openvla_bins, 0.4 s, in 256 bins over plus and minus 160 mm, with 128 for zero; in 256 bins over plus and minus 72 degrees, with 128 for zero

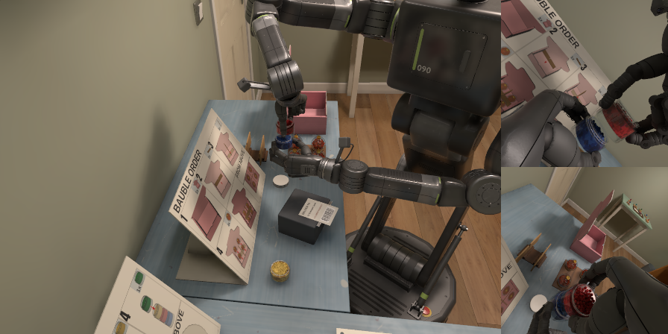R 98 -116 1025, 7 76 64, 20 -64 74, 44, tips 15 17 124, 23 77 125, 5 75 125, -10 43 56, -22 42 51. L 96 -66 1060, -38 -57 73, 92 -30 25, 46, tips 15 -14 124, 23 -74 126, 6 -74 125, -10 -38 58, -22 -42 51. Base. Camera 829, -7 -76 -64

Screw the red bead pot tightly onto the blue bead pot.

127 137 136 128 129 128 77 128 128 128 128 128 128 128 128 128 128 128 128 128 128 128 128 128 128 128 128 128 81 128 128 128 128 128 128 128 128 128 128 128 128 128 128 128 128 128 128
